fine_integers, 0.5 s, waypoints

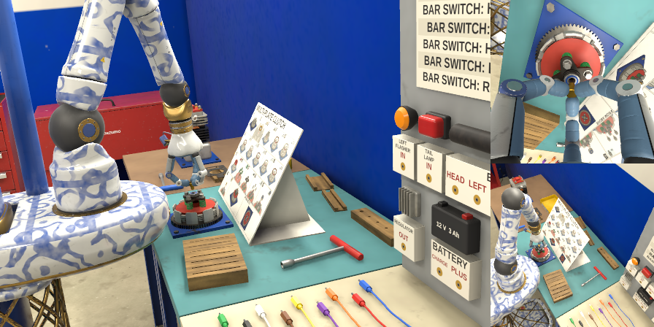R 316 187 907, 6 1 -100, 100 -4 6, 10, tips 0 -13 132, 10 6 132, -11 7 132. Base. Camera 104 -1188 1355, 24 93 -28, 96 -28 -9
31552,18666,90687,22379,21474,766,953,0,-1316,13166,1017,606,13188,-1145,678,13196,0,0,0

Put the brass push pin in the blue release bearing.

31707,18712,89358,22428,21514,703,0,0,-669,12694,123,104,12574,-241,78,12580,9,9,0
